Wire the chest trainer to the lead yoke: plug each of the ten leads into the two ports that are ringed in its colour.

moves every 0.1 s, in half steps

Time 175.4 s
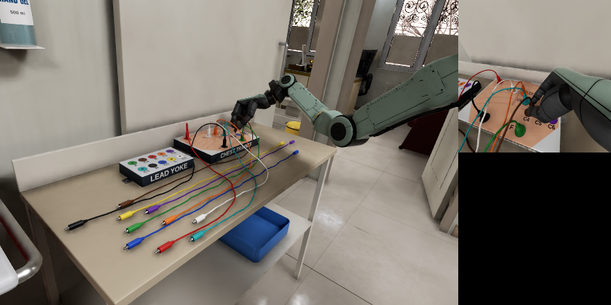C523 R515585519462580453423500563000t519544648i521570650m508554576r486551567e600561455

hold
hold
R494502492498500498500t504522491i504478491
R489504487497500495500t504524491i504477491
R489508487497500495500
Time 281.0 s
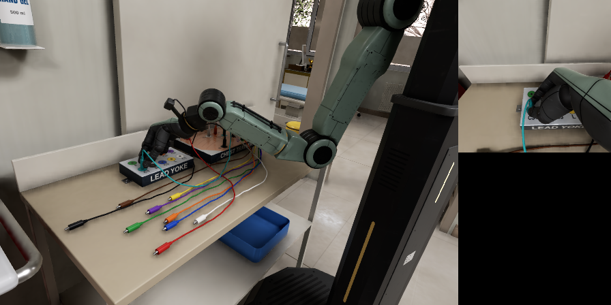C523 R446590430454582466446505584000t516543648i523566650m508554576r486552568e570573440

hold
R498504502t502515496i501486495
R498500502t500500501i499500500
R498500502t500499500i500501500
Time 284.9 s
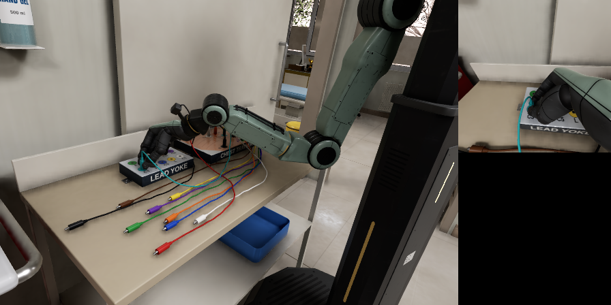C523 R446592430454581464437499578000t519544648i522567650m508554576r487552568e574574441

hold
hold
hold
R500510500t502518494i503482493
R500502500t501500500i500499500
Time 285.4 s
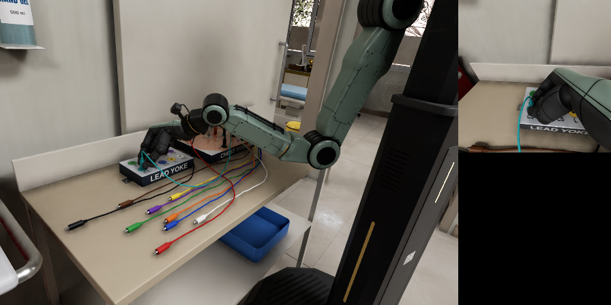C523 R446591430455581464437500578000t519543648i523568650m508554576r487552568e574574441

R498502500t500499500i499500500
R498500498i499500500
R504494501t500500499i500500499
R507486504i500501499
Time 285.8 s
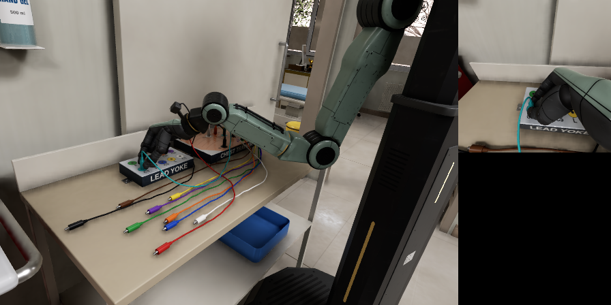C523 R446591430455582464437500578002t519541647i522570650m508554576r487552568e574574441

R509476504t500496500i500503499
R511464498502500498500t500497500
R504454474505498495500m500500501r500499501
R490450444506494491500t500499501i499502501m500499506r500498505
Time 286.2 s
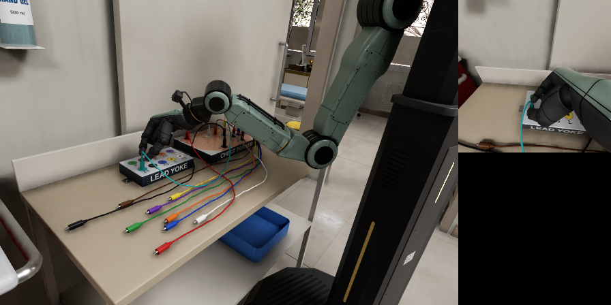C523 R448583428457583465437499577006t519539647i522573649m508554576r487552568e572574440

R470462415509494488500m500499504r500499506
R455476391511492486500t501499501i499500500m500499508r500499506
R449482382514492485500m500501505r500499506
R451484382514492485500m499502505r500498505
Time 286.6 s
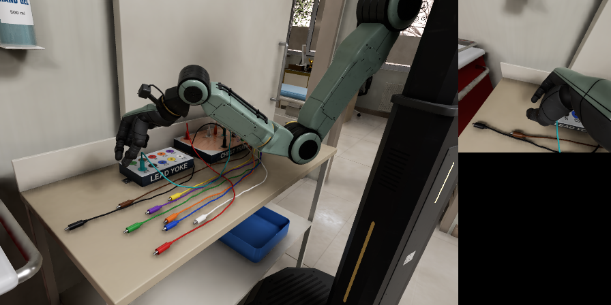C523 R438577403469591472432500573008t519537648i521575650m508553585r487549577e554566429

R453484384513490487500m500500503r500499504
R453488391513490487500m500500502
R458504406511492488500m500500502
R465522422510494490500m500500502
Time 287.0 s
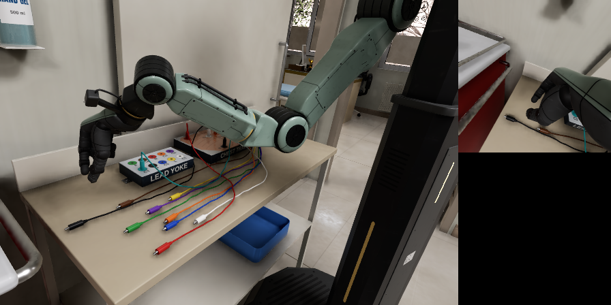C523 R429577380480596479428500569008t519537649i521575650m508554588r487549580e538552414

R472534436510494490500
R479542456508494494500m500499501
R487550476505496497500m500499501
R494544490500498498500
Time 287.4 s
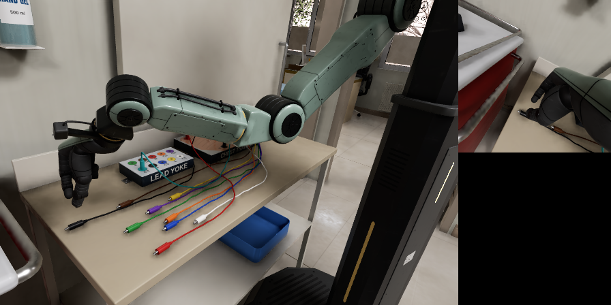C523 R425585372486598485425500567008t519537649i521575650m508553589r487549580e532544407

R497530497500498500500
R498516502
R500506500500500500500
hold
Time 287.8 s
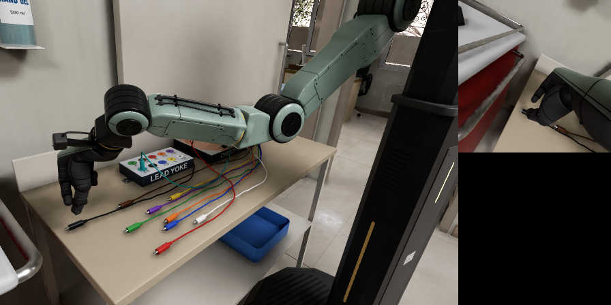C523 R424590371486598485425500566007t519537649i521575650m508553590r487549580e532543406

hold
Ri500501500
Rt500495501i499507501
Rt499481503i498522503
Rt500464502i499537501
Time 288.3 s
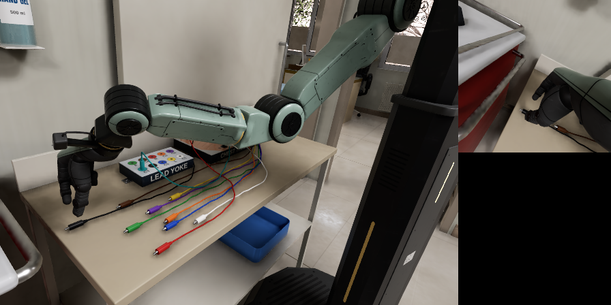C523 R424590371486598485425500566028t519525651i519591653m508553590r487549580e532543406

Rt500459498i500539497
Rt501469496i501527496
hold
hold
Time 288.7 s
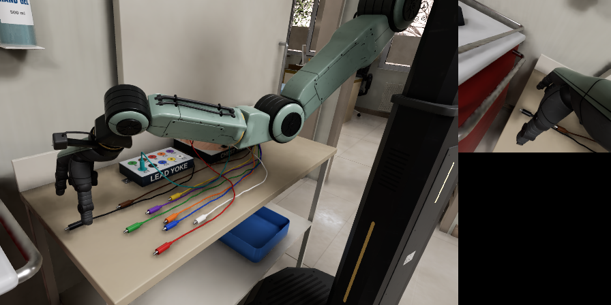C523 R424590371486598485425500566081t520488648i520624649m508553590r487549580e532543406

Ri500501500
Rt500501500i500498500
Rt500504501i500495501
Rt500507501i500492501
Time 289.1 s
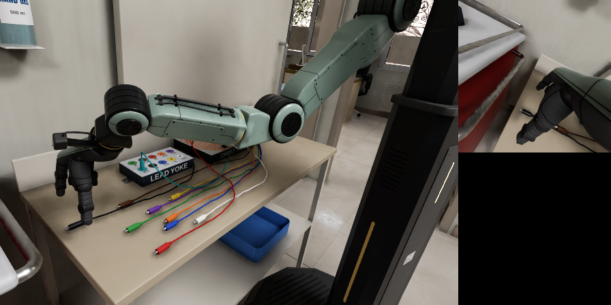C523 R424590371486598485425500566077t520490648i520620649m508553590r487549580e532543406

Rt499509501i499491501
Rt499511500i499490500
Rt500511500i500490500
Rt500510499i500489499
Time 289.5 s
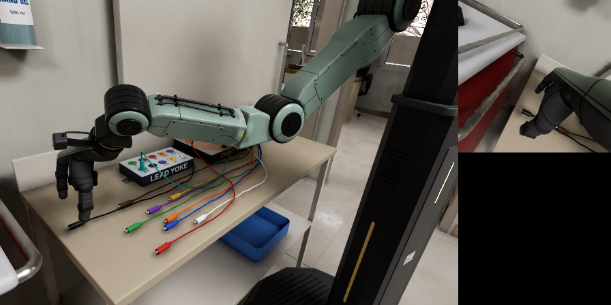C523 R424590371486598485425500566057t519504649i520607650m508553590r487549580e532543406

Rt500509499i500489494
Rt500509494i500490488
Rt501511487i502491484
Rt502510483i502492487
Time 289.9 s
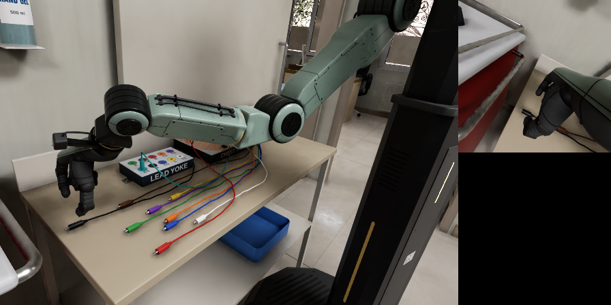C523 R424590371486598485425500566035t520518639i521591635m508553590r487549580e532543406

Rt502508486i502491493
Rt501508493i501491498
Rt500509498i501490500
Rt500509500i500495500
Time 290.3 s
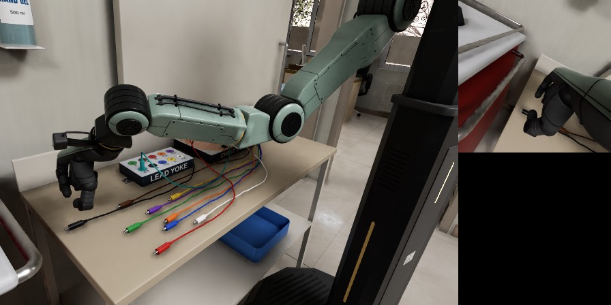C523 R424590371486598485425500566018t522529629i523580631m508553590r487549580e532543406

Ri501495500
Rt500505500
Rt500500499
Rt500501500
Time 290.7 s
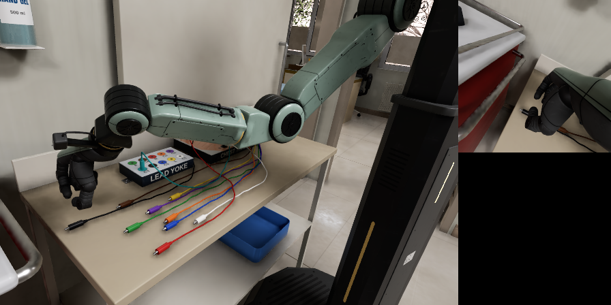C523 R424590371486598485425500566012t522534629i524576631m508553590r487549580e532543406

Rt501499500
R500502502t501501499i500497499m500500499r500500499
R500518502t500501500i499500500m499500500r500499500
R500538502t500502500i500501500r500500501
R500546500m500500501r500500501
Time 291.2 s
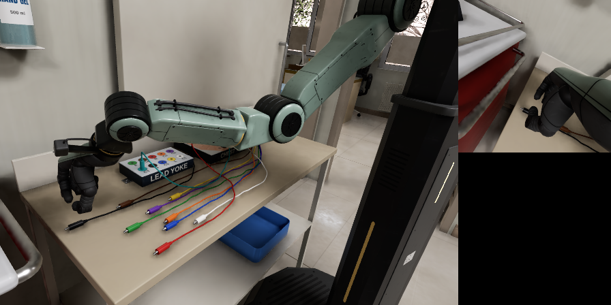C523 R424592372486598485425500566010t522535629i524575630m508552589r487548579e532544407

R500542500
R500526500
hold
hold
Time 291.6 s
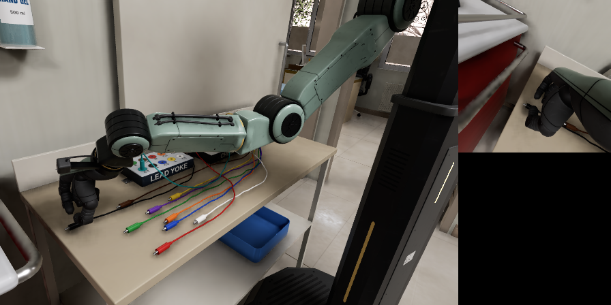C523 R424600372486598485425500566010t522536629i524577631m508552590r487548580e532544407

hold
hold
R500514500
R502528500
R502530500
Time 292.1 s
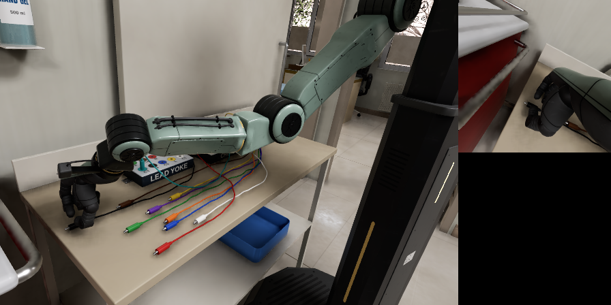C523 R424603372486598485425500566010t522536629i524577631m508552590r487548580e532544407

R500524500
R500516498
R500510500
R500504500
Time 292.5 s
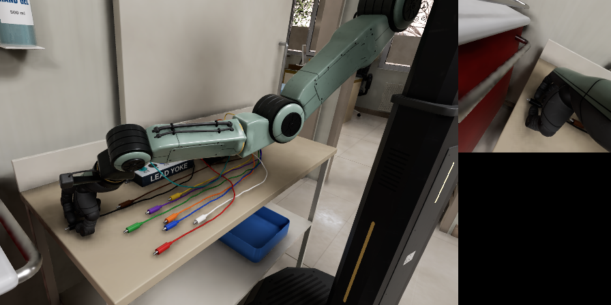C523 R424607371486598484425500566009t522536628i524577631m508552590r487548580e532543406

hold
hold
Rt500503500i500496500
Rt500504500i500495500
hold
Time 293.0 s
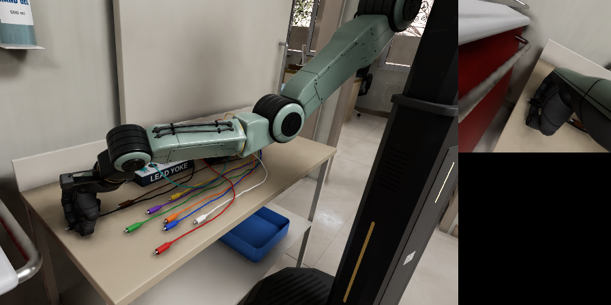C523 R424607371486598484425500566006t523538628i524573631m508552590r487548580e532543406

Ri501495500
R500504500i501495500
Rt500501500i501495500
Rt500499500i499500500
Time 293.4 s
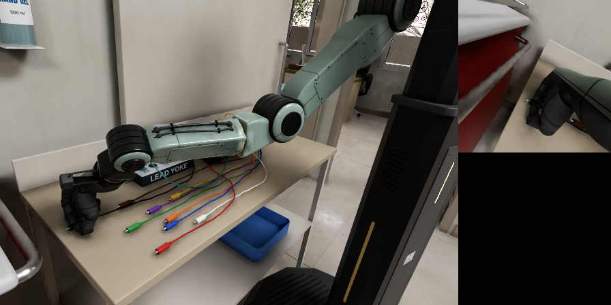C523 R424607371486598484425500566001t522540628i525569631m508552590r487548580e532543406

Rt500501499i500499498m500500498r500500498
Rt500503499i500497498m500499496r500500496
hold
Rt500504499m500500496r500500496
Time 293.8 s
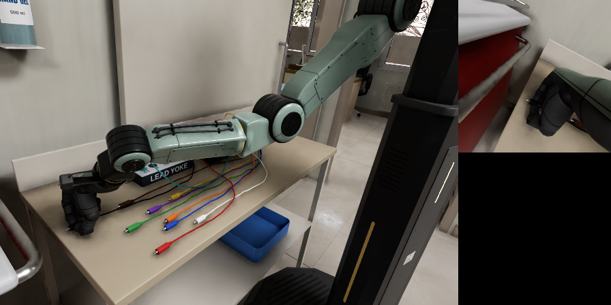C523 R424607371486598484425500566000t522541627i525568630m508552586r487548576e532543406

Ri501497499m500500496r500500497
Rm500500496r500500497
Ri501496499m500500496r500501497
Rm500500496r500501497
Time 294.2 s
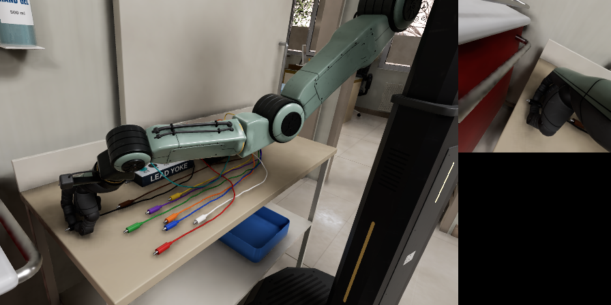C523 R424607371486598484425500566000t522541627i525568630m508552581r487549573e532543406

hold
Rt501504499m500500497r500501497
hold
Rm500501498r500501498
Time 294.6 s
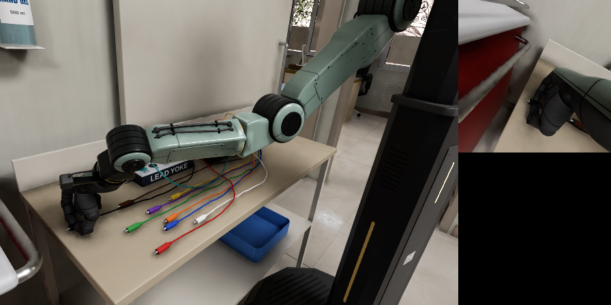C523 R424607371486598484425500566000t522541628i525567630m508552577r487550569e532543406

R502500502
R502494502m500502499r500501499
R500484500i500497499
R500474498500502500500t500502500i500498499m500500501r500500501
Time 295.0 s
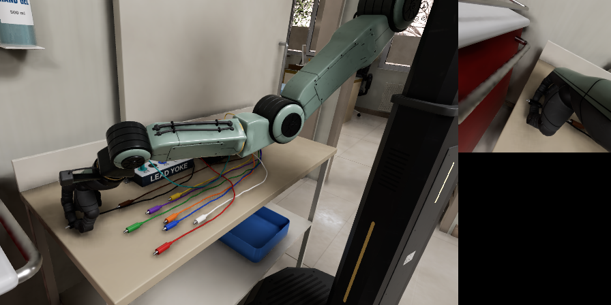C523 R424605372486598485425500566001t523541628i525568631m508554576r487551568e532544407

R512466494500508500500m500499503r500499503
R527460488500516500500m500499504r500499503
R543474481500528500500m500499504r500499503
R558500472500538500500
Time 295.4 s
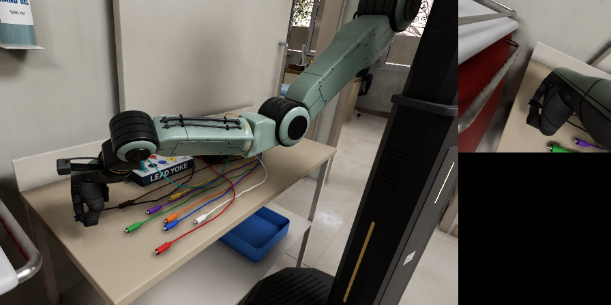C523 R431599368483598486437500578001t522541629i525568631m508553581r487550572e535544404

R549522474500536500500t501503499
R523534479500526498500i500497498m500501499r500500499
R505534487500514498500t501504498m500501498r500501498
R497524495500506498500i501496498m500501497r500501497
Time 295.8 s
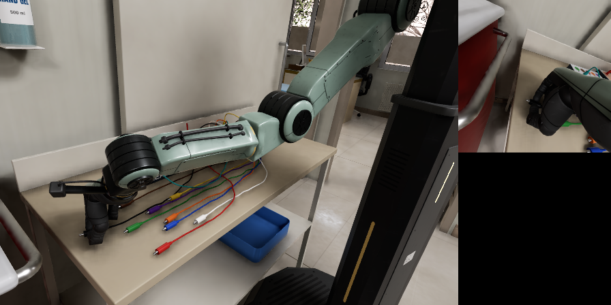C523 R436606365482598490451500587001t523541628i525568630m508553580r487550570e534539397

R498514498m500500497
R498506498500502500500t501503499i501497499m500500499
Rt500501499i500498499m500500501r500500501
R498500500m500500503r500499502
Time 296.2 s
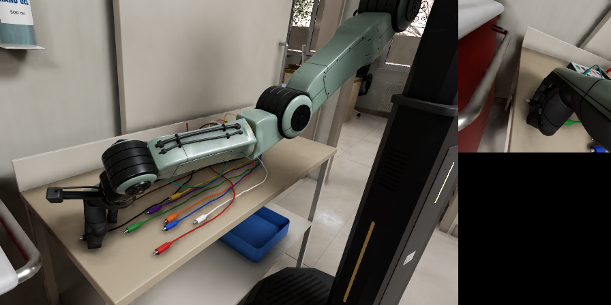C523 R436607364482598490452500588001t523540628i525568631m508553579r487551570e532537396

Rr500499503
Rm500499502
hold
Rt500501500i500499500
Rt500501500i500499500m500501499r500500499
Rt500499500i500501500
